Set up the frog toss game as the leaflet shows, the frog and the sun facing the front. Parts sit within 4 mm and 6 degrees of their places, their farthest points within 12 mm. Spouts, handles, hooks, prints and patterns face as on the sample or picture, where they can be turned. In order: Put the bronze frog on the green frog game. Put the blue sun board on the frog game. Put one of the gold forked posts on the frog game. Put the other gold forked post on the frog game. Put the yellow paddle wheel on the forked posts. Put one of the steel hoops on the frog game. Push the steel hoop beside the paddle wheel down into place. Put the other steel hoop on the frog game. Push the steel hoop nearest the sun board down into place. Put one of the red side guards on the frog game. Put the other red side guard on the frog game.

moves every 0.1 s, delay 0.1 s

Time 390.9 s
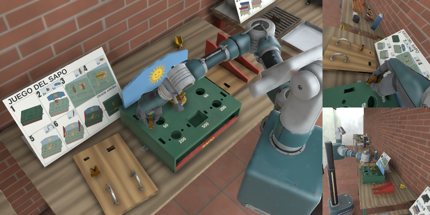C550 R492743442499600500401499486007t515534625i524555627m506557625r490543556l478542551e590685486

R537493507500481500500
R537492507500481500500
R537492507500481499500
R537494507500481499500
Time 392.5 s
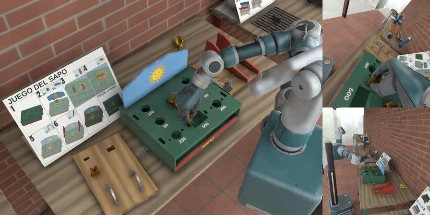C550 R523748448501600499422500437007t515534625i524555627m506557625r490543556l478542551e618684480

R500504499496503498500
R500504498
R500504498
R501505498
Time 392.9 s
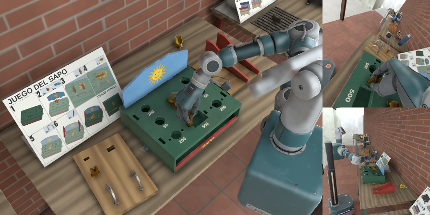C550 R523750448503600493420498440007t515534625i524555627m506557625r490543556l478542551e617684481

R501505499
R500505499
R500506498
R501506498
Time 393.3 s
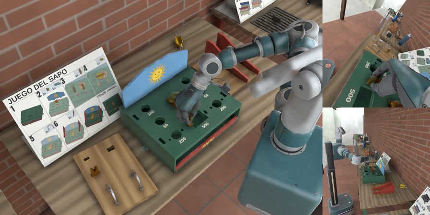C550 R523752448503600494420498440007t515534625i524555627m506557625r490543556l478542551e617685481

R501507499
R500508499
R500508499
R501507499
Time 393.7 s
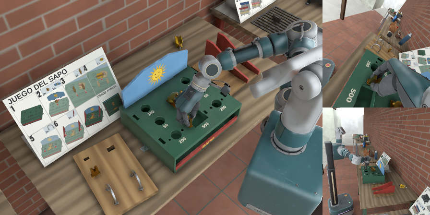C550 R523754448503600494420498440007t515534625i524555627m506557625r490543556l478542551e616685481

Rt504520493i497487495
R500499499
hold
R500500498
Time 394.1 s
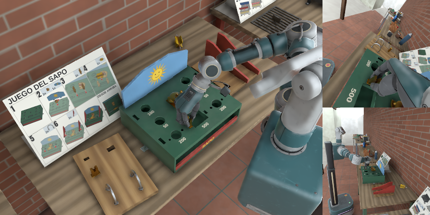C550 R523754448503600494420499440007t515534625i524555627m506557625r490543556l478542551e616685481

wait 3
R501500498t503514495i498491496m500494497
R501499498t501504499i499497499m500498499
Rt500499500i500501500m500501500
Rt500499500i500502500m500502500
Rt500499500i500502500m500502500
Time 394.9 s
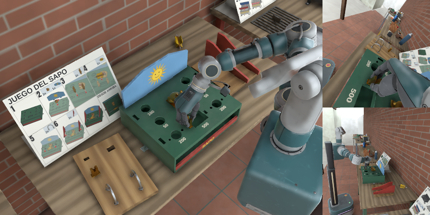C550 R523754448503600494420499440011t515532625i524556627m507558625r490543556l478542551e616685481

Rt501498500i500502500m500503500
Rt501495500i499507500m500506500r500499502l500499501
Rt500493499i500511499m500508500r500498504l500498504
Rt500496499i500509499r500497505l501497504
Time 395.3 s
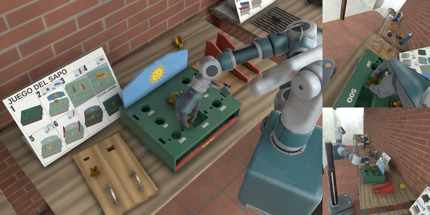C550 R523754448503600494420498440022t515527625i523563626m507564625r490542558l478541552e616685481

Rt500499500r500499506l501499505
R500497499t500499500i500502500m500502500
R500489499t500494500i500506500m500507500r500501503l500500503
R499478498t500493500i500507500m500508500r500500502
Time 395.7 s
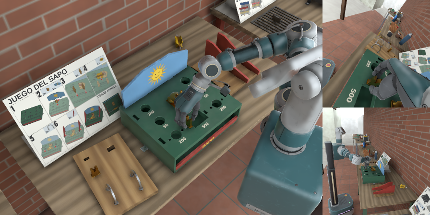C550 R523752448503600494420499440031t515524624i524570626m507570625r490541564l479539558e617685481

R494467495501503500500l500500502
R487463492501507500500r500499501
R477478488501513500500r500499501
R469495485501517500500
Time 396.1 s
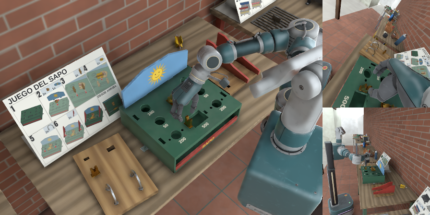C550 R517740446502600495414499449042t515519624i524575625m507575625r490540565l478539559e614684482

R465504484501519500500
R466506483500520500500
R467507482500520500500
R466507482501519500500e457505504
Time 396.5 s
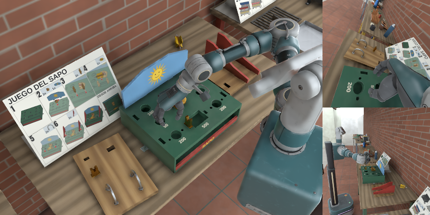C550 R502742439501600495403500476042t515518624i524575625m507575625r490540566l478539560e597686485

R466506483501519500500e454505501
R466506483501520500500
R466506483501520501500
R466506483501519501500
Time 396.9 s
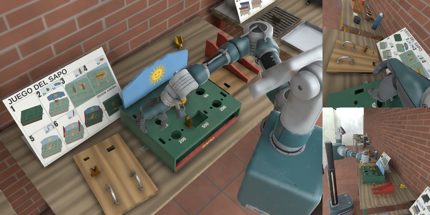C550 R487745432500600496400501504042t515518624i524575625m507575625r490540566l478539560e576690484

R466507483501519500500
R466507483501519500500
R466506483501519500500
R467506483501519500500e453507477
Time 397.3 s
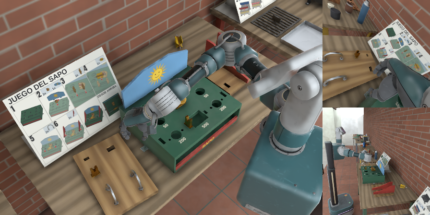C550 R471749426500600497405501532042t515518624i524575625m507575625r490540566l478539560e554695477

R467507482501519500500e455507474
R466507483501519500500e457507471
R466507483501519500500
R467506483501519500500
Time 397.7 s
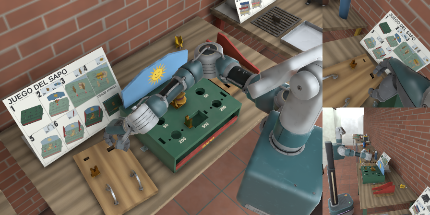C550 R456752419500600499418501558042t515518624i524575625m507575625r490540566l478539560e535698465

R467506483501519500500
R467507483501519500500
R467509483501518500500
R471511485501516500500
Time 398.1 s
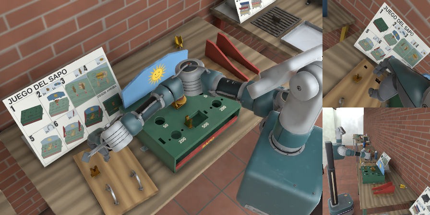C550 R441755413500600500438500578042t515518624i524575625m507575625r490540566l478539560e520701447

R482515490501510500500e484505471
R493517496501505500500e493504485
R499511499e498504494
hold
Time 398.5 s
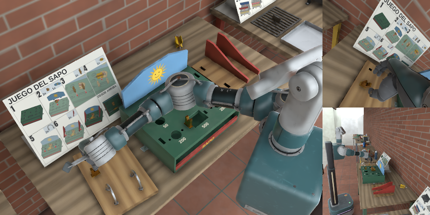C550 R436761410501600501446500584042t515518624i524575625m507575625r490540566l478539560e515703439

R501500500
hold
hold
R500501499t500501500i500499500m500499500
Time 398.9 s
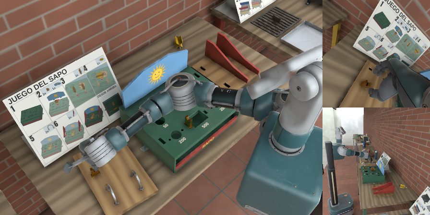C550 R436762411500600501446499584042t515518624i524575625m507575625r490540566l478539560e515703439

R500509499t500505500i500495500m500495500
R501518499t500505500
R501525499t500505500i500495500m500495500
R501527499499500501500t500504500i500495500m500495500
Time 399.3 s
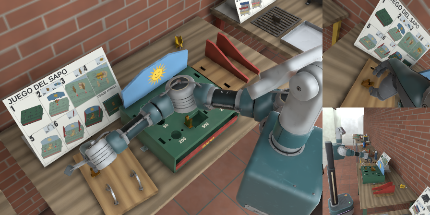C550 R436769411501600501446499584032t515523624i524570626m507570625r490540566l478539560e516707438

R501523499t500504500i500495500m500495500
R501518499t500504500i500494500m500495500
R500510498t500504500i500494500m500495500
Rt500504500i500494500m500495500
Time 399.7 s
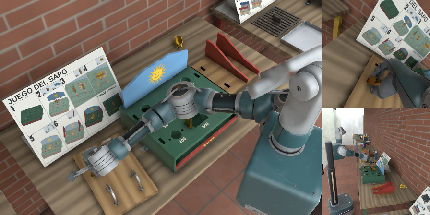C550 R436777410500600500446500584020t515528624i524563626m507564625r490540566l478539560e517711436

Rt500505500i500494500m500495500
R501499500t500505500i500494500m500495500
Rt500505500i500494500m500495500
Rt500503500i500495500m500495500
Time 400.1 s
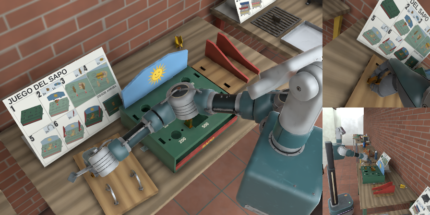C550 R436777410500600500446500584010t515532625i524556626m507558626r490540566l478539560e517711436

Rt500504499i499497499m500498499
Rt501511496i498494497m499496497r500501498l501500498
Rt502518494i498491496m499493496r500500497
Rt502520493i498490496m499492496r500500497l501500497
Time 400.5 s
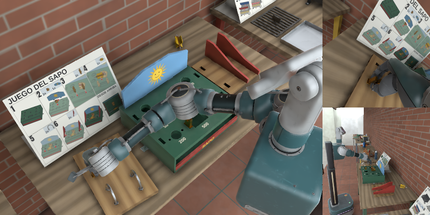C550 R436777410500600500446500584007t515534624i524555626m506557625r490540564l479539558e517711436

Rm500491496r500500497
Rr500500497l501500498
Rr500500497l500500498
hold
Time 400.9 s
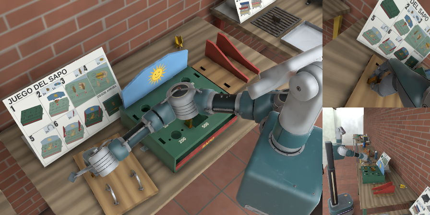C550 R436777410500600500446500584007t515534624i524555626m507557625r490540560l479539555e517711436

R501498499r500501497l500500498
R501492499
R501485499l500501498e497490502
R501478498500499500500r499501498l500501498
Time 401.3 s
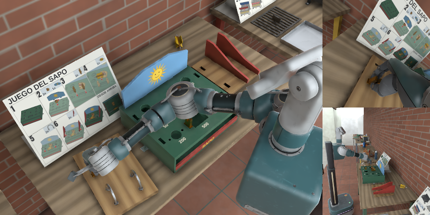C550 R436774410500600500446500584007t515534624i524555626m507557625r490541558l479540553e517709437

R503473498500497499500
R509471496500492500500
R515472495500487500500t503519493r500502499l500501499
R519474494500484500500
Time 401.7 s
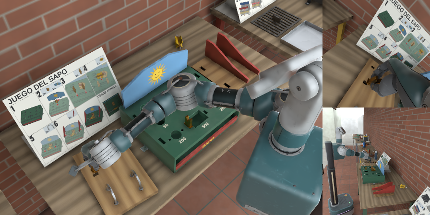C550 R440762409500600500437500577007t515534624i524555626m507557625r490542556l478541551e518704444

R519477493500482500500e511485524
R519478492500482500500
R519478492500483499500
R519478492500483499500
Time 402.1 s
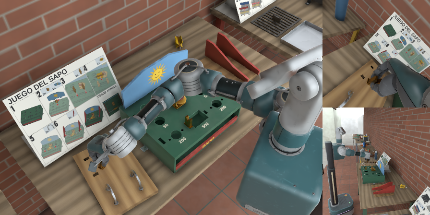C550 R448752406500600500419500558007t515534624i524555626m507557625r490543556l478541551e524698453

R519478493500482500500
R519478493500482500500
R519478492500482500500
R518478492500482500500
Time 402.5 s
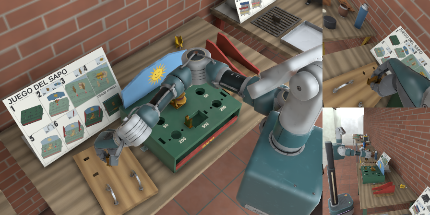C550 R456743403500600500406500534007t515534624i524555626m507557625r490543556l478541551e530694461

R519478492500483499500e513485515
R519478492500483499500e513485514
R519478492500482500500e514488513
R518479492499483500500e514491512
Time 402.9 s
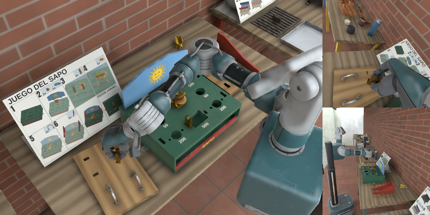C550 R464734400500600500400500508007t515534624i524555626m507557625r490543556l478541551e535688467

R517481493499485499500e512491510
R513485494500488500500e508492506
R508490496500492500500
R504495497500496500500
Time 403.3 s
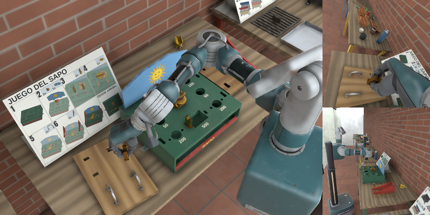C550 R470727398501600499400500490007t515534624i524555626m507557625r490543556l478541551e539685470

hold
hold
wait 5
B500499500
B499494502
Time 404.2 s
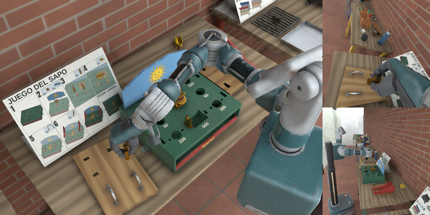C550 R470727398501600499401500489007t515534624i524555626m507557625r490543556l478541551e539684470

R501500499 B497488504
B496481505
B494475506
B493469508
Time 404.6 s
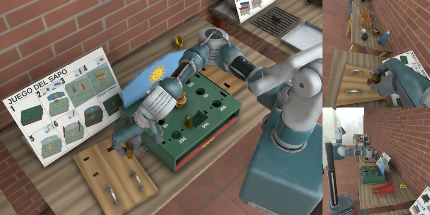C550 R473727401501600500401501488007t515534624i524555626m507557625r490543556l478541551e543684476

B492464511
B492459512
B491455513
B490452513
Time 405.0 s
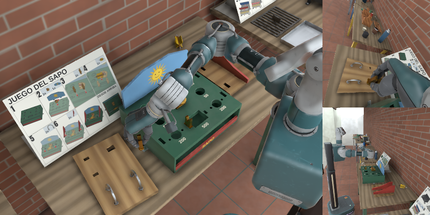C550 R483727410501600500401500485007t515534624i524555626m507557625r490543556l478541551e550684488

B489449514
B489446515
B489444516
B489443516
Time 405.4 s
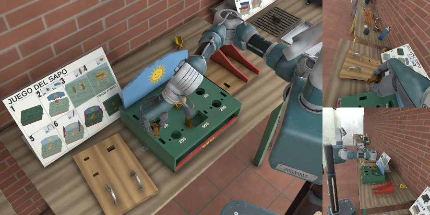C550 R496727424501600499402500480007t515534624i524555626m507557625r490543556l478541551e560685505

B488443516
B488443516
B489445516
B489446516
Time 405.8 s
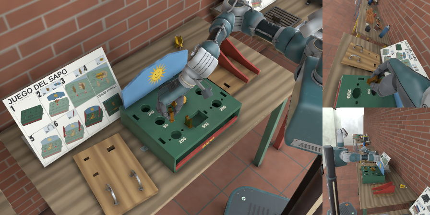C550 R509727439501600499403500476007t515534624i524555626m507557625r490543556l478541551e568685523

B489449515
B490452514
B491456512
B491460511
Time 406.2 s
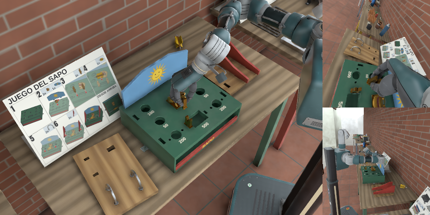C550 R519727453501600499404500471007t515534624i524555626m507557625r490543556l478541551e575685539

B492465510
B494470509
B495476507
B496482505
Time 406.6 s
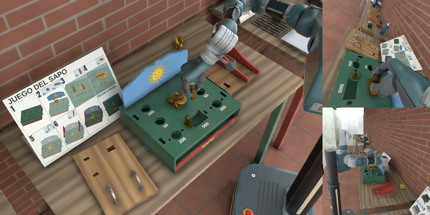C550 R526727463501600499405500469007t515534624i524555626m507557625r490543556l478541551e579684549

Rt504519493 B497488503
hold
hold
hold
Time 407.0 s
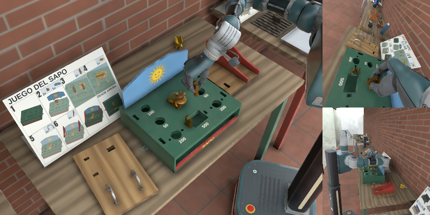C550 R528727466501600499405500468007t516534624i524556626m507556625r490543556l478541551e580684551

hold
hold
R505503499500497500500
R508508498500494500500
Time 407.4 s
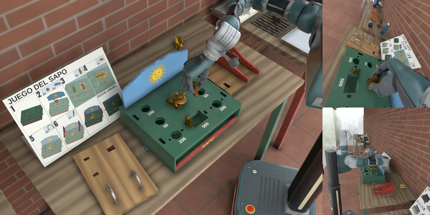C550 R528727466501600500405500467007t517534624i524556626m507556625r490543556l478541551e581685552

R513514498500489500500
R517519497500486500500
R519522497501484500500t502518494m498491496
R519524497500483500500
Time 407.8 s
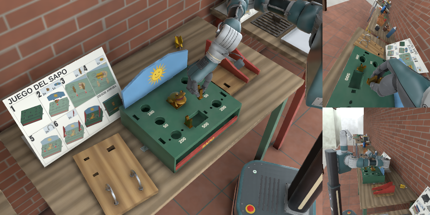C550 R534734465501600500413501451007t517534624i524556626m507556625r490543556l478541551e584690555

R516524497500486500500
R513525498500490500500
R507521498500494500500t502519493m500493497
R503515498
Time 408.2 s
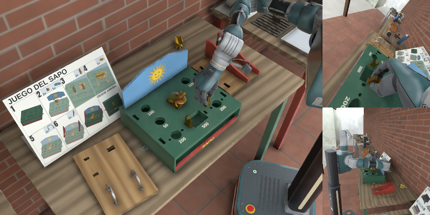C550 R541745465501600500423501436007t516534624i524556626m506556625r490543556l478541551e588696557

R501507498
hold
R500499499
Re500496501
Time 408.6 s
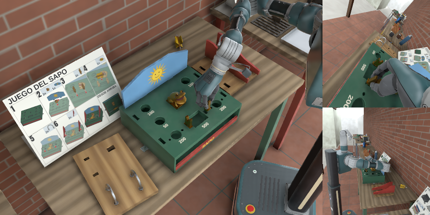C550 R541748464501600500424501435007t516534624i524556626m506556625r490543556l478541551e588697557

hold
Rt501519494m499492496
hold
hold
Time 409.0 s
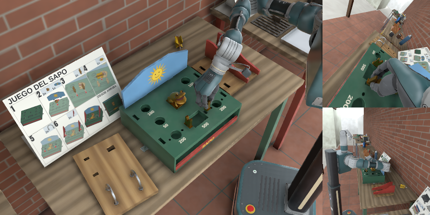C550 R541748464501600500424501435007t516534624i524556626m506556625r490543556l478541551e588696557

hold
hold
R500499498
hold
hold
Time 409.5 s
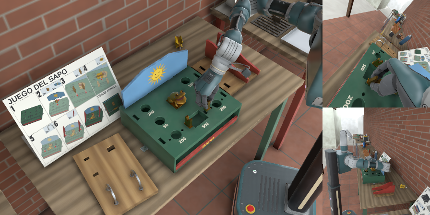C550 R540748464501600500424501435007t516534625i524556626m505556625r490543556l478541551e588696557

hold
R501500499
R501501498
R501503498500501500500
R501504499
R501505499
